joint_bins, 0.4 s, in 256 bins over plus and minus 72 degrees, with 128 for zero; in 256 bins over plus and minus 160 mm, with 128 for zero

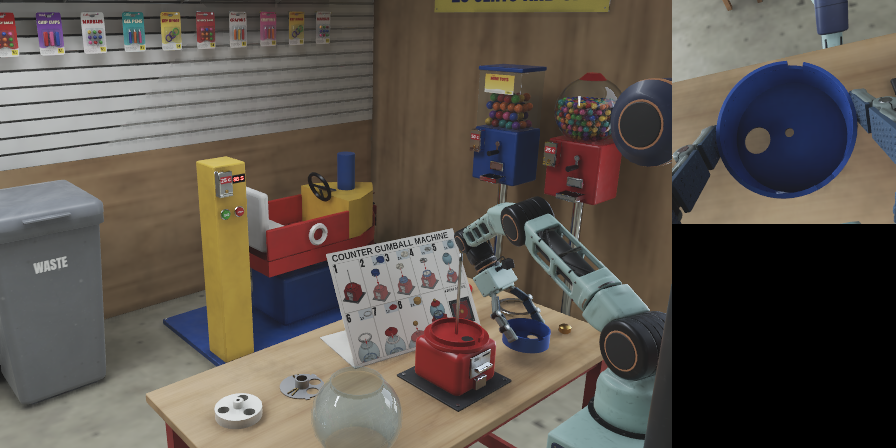R joints 16 63 -16 59 -6 97 -30, 435 -270 817, -69 -3 -73, -5 100 1, 118. Torso joints 264. Base. Camera -409 1074 1604, 73 -61 -31, -64 -77 0

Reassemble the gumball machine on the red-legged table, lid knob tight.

128 127 128 128 128 129 128 203 128 128 128 128
